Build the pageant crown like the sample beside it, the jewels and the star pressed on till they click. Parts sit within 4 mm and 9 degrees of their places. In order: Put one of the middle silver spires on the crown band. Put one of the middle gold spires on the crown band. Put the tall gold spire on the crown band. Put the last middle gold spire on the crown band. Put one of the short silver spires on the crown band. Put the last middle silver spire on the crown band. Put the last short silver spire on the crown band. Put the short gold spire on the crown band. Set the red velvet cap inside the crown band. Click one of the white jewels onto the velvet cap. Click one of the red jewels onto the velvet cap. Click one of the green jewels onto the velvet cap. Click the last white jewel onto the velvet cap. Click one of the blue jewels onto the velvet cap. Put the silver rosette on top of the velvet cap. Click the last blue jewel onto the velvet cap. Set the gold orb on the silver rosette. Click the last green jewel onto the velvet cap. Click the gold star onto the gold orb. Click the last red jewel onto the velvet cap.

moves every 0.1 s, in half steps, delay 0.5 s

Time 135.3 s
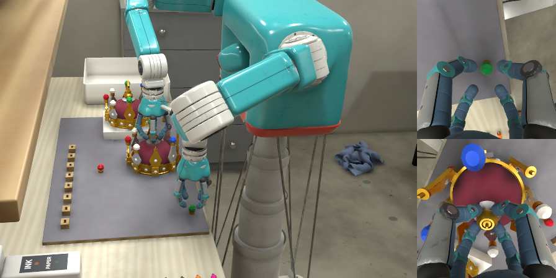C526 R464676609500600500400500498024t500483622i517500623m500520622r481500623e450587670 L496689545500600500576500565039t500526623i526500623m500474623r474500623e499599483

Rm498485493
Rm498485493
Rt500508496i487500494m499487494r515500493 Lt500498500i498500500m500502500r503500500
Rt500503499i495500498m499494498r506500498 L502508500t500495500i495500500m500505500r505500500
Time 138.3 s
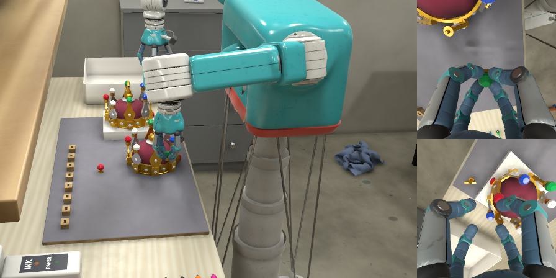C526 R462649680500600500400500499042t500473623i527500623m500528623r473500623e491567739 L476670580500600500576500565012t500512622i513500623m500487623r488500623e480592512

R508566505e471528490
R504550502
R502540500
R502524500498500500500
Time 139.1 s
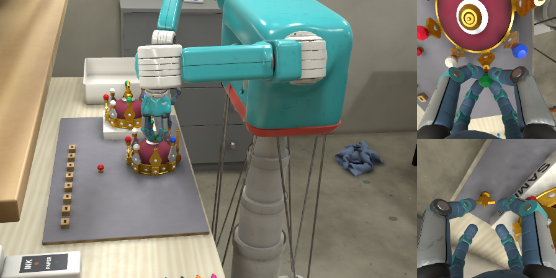C526 R467682686500600501400500499042t500473623i527500623m500528623r473500623e484580738 L469668591500600500576500565012t500512622i513500623m500487623r488500623e477592523

L500508496
L502512498
L502516498
L502518500
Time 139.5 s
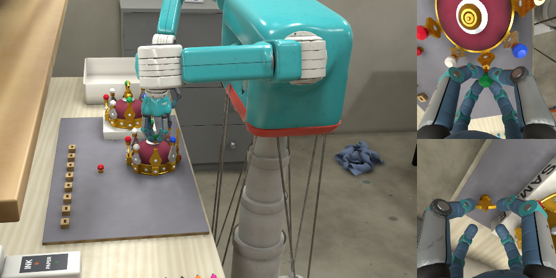C526 R467684686500600500400500499042t500473623i527500623m500528623r473500623e483582738 L469668591500600500576500565012t500512622i513500623m500487623r488500623e477592523

L500514500
L500512500
L502512500
L502512498
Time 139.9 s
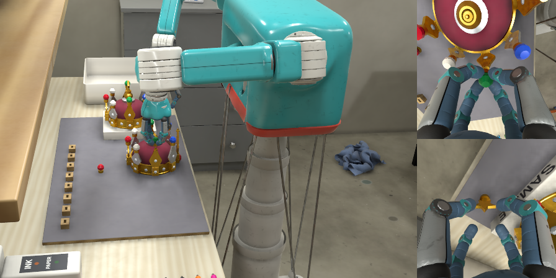C526 R467684686500600500400500499042t500473623i527500623m500528623r473500623e483582738 L469671590500600500576500565012t500512622i513500623m500487623r488500623e477594523

hold
hold
R504516502t500505500i496500500m500494500r505500500 L502504498t500488493i481500489m500519488r519500488
R506532502500502500500 L502498498t500500501i499500500m500501500r501500500
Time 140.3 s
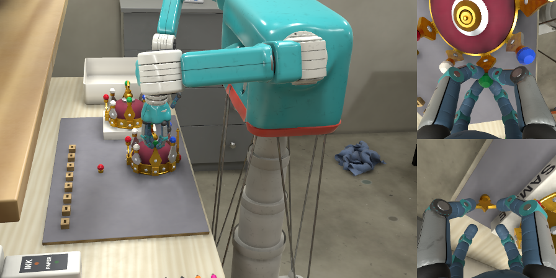C526 R467684686500600500400500499042t500473623i527500623m500528623r473500623e483582738 L469673591500600500576500565012t500512622i513500622m500487623r488500623e477595523

R504534502i496500500m500494500r505500500 Lt500501500i501500500m500499500r499500500
R502526502t500505500i496500500m500494500r505500500 Lt500502500i502500500m500498500r498500500
R502514500i496500500m500494500r505500500 L502500500t500503499i503500499m500497499r497500499
Rt500505500i496500500m500494500r505500500 L500496500t500508500i507500500m500492500r491500500
Rt500505500i496500500m500494499r506500499 L498480500t500511500i511500500m500489500r488500500
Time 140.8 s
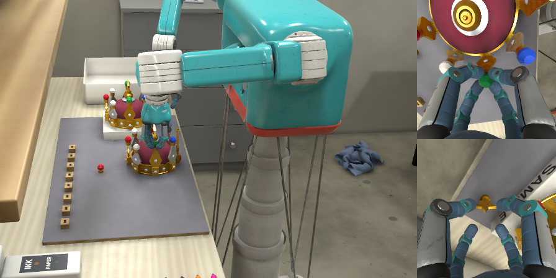C526 R468685686500600500400500498040t500474623i526500623m500527623r473500623e482583737 L469673590500600500576500565012t500513622i514500622m500487623r488500623e477595523

Rt500505500i496500500m500494499r506500499 L492464501t500508501i508500501m500492501r491500501
Rt500505500i496500500m500494500r505500500 L468462503r495500500
Rt500505500i495500500m500495500r504500500 L437470505r498500500
Rt500505500i495500500m500495500r504500500 L417490507i501500500m500499500
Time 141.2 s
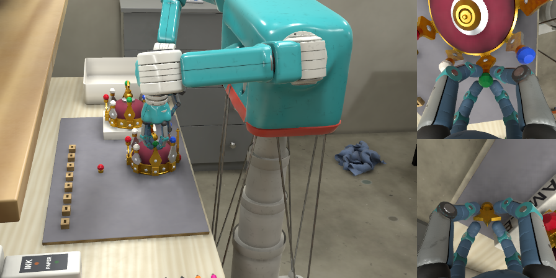C526 R468691687500600500400500499026t500480623i521500623m500519624r480500623e480587736 L469673590500600500576500565018t500516622i516500623m500484623r485500623e477595523

Rt500501500i495500500m500494500r505500500 L405506508
Rt500504497i494500497m500493496r506500497 L407520508
R502494500t500514491i480500488m500479486r520500487 L409532507
R500476500t500523484i470500477m500469474r530500476 L419546507
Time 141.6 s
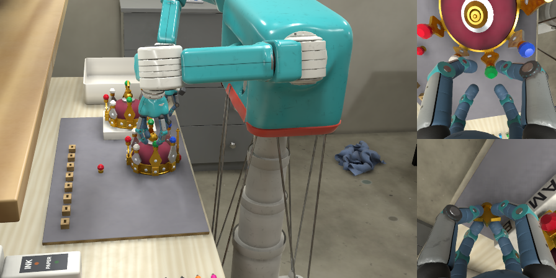C526 R468691687500600500400500499012t500487623i516500623m500512623r486500623e480587736 L464667591500600500576500565038t500526623i525500623m500475623r474500623e477591524

R500452500500496500500t500525482i468500473m500467470r531500473 L431558506
R500430498500492502500t500523483i469500474m500468471r530500474 L454562502
R498414496500486502500 L474558500
R495404490502480500500 L490544501
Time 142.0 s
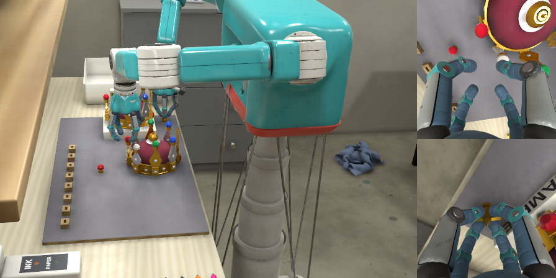C526 R468691687500600500400500499008t500488623i514500624m500510624r488500624e480587736 L446668592500600500576500565038t500526623i526500623m500474623r474500623e476595530

R493398483502476500500 L498530502
R490398475500474500500e518454497 L500512500
R487402467500474500500 L500502498
R484412451500472500500
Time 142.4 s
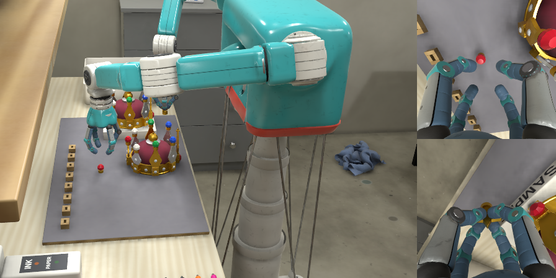C526 R468682686500600500400500496004t500491622i511500622m500508622r491500622e484581739 L431681593501600500576499565038t500526623i526500623m500474623r474500623e477605543

R481424436500472500500
R478446420502472500500
R479466408500470500500
R482488400500470500500e417488413
